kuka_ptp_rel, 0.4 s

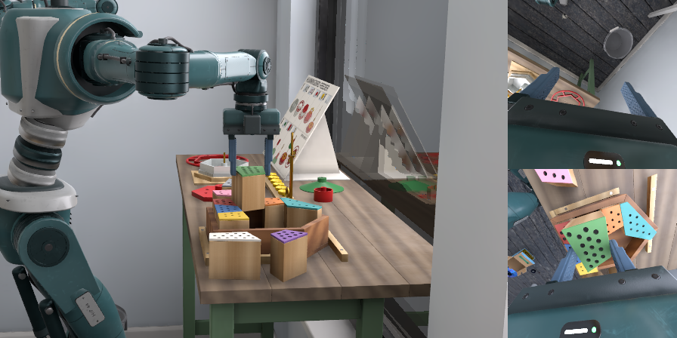R joints 91 96 -92 131 -91 89 -29, 295 -384 995, 0 -1 -100, 90 -43 0, 58. L joints 39 108 -31 112 107 -94 12, 305 484 1105, 0 0 -100, 0 100 0, 110. Torso joints 434. Base. Camera -463 -1706 1305, 49 85 -20, 87 -50 1

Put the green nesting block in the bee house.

R: PTP_REL {A1 -4.08, A2 -0.63, A3 -3.24, A4 -1.00, A5 -3.71, A6 -5.97, A7 -0.11}
R: GRIP(42.1)
